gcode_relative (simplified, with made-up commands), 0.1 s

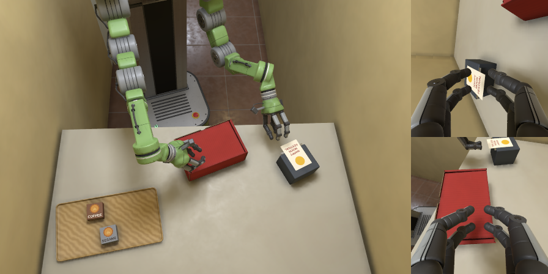R 674 -60 144, -3 67 -74, 100 4 0, 16, tips 19 -16 146, 18 16 147, -18 16 146, -18 -16 147. L 677 277 114, 85 0 -53, -52 -13 -84, 30, tips 18 23 147, 18 -23 147, -18 -23 147, -18 23 146. Base. Camera 1113 -237 1288, -40 18 -90, 33 94 5

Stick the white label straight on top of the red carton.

T1 G91 G1 X0.0 Y0.0 Z0.0 A0.0 B0.0 C0.0 S16.4
T2 G91 G1 X-1.4 Y11.1 Z-6.4 A2.2 B-1.5 C1.2 S29.7
